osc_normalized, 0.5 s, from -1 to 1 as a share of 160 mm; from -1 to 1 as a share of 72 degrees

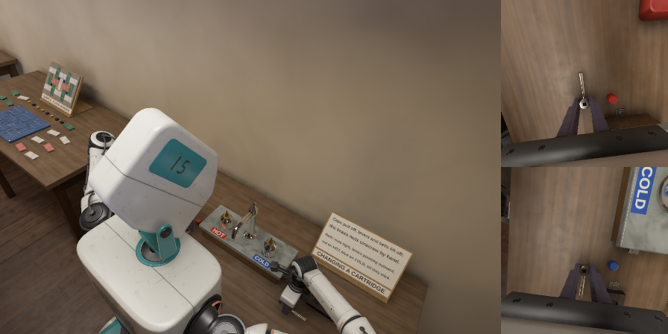R 352 -256 855, 0 4 -100, 100 7 0, 23. L 342 235 855, 0 -4 -100, 100 7 0, 23. Base. Camera -149 -398 1886, 62 44 -65, 63 -77 7

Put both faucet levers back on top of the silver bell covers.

[0.003, 0.001, 0.362, 0.000, 0.000, 0.000, 1.00, 0.003, 0.001, 0.326, 0.000, 0.000, 0.000, 1.00, 0.000, 0.000, 0.000]
